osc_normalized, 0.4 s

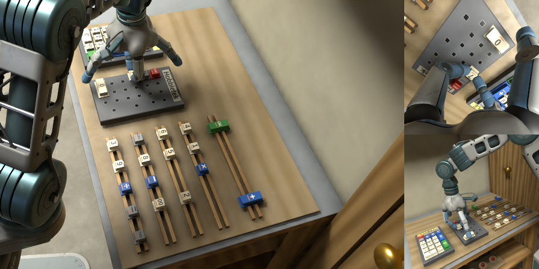R 403 401 62, 0 0 -100, -23 97 0, 14, tips 0 -17 157, 107 0 150, 0 16 158, -107 0 151. Camera 406 -336 865, 14 56 -82, 99 -10 10

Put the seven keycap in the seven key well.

[-0.001, 0.002, -0.022, 0.000, 0.000, 0.000, 1.00, 0.000, 0.000, 0.000, 0.000, 0.000, 0.000, 0.000, 0.000, 0.000, 0.000, 0.000, 0.000]
